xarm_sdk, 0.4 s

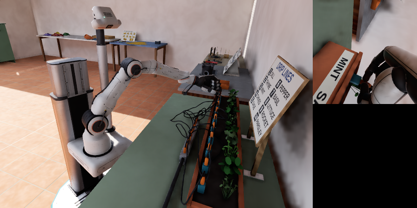R 424 773 949, 94 12 -32, -13 99 -2, 0, tips 24 53 154, 27 79 157, 9 64 89, -14 61 80, -31 60 72. Base. Camera 882 -432 1420, -60 68 -43, 74 67 3
arm.set_servo_cartesian([423.9, 772.9, 949.1, -176.9, 71.3, -169.6])
arm.set_gripper_position(0)
arm.move_thumb(24.0, 53.5, 154.5)
arm.move_index(26.6, 78.8, 157.2)
arm.move_middle(9.2, 64.1, 88.8)
arm.move_ring(-14.1, 61.2, 79.7)
arm.move_little(-31.1, 59.5, 72.3)
base.move(0.0, 0.0, 0.0)

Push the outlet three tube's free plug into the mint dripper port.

arm.set_servo_cartesian([424.0, 772.7, 946.9, -175.7, 70.8, -172.4])
arm.move_thumb(29.1, 68.5, 146.6)
arm.move_index(29.0, 64.3, 148.7)
arm.move_middle(9.2, 64.2, 88.8)
arm.move_ring(-14.3, 61.6, 79.4)
arm.move_little(-30.3, 58.8, 72.8)
base.move(-0.2, 0.1, 0.0)
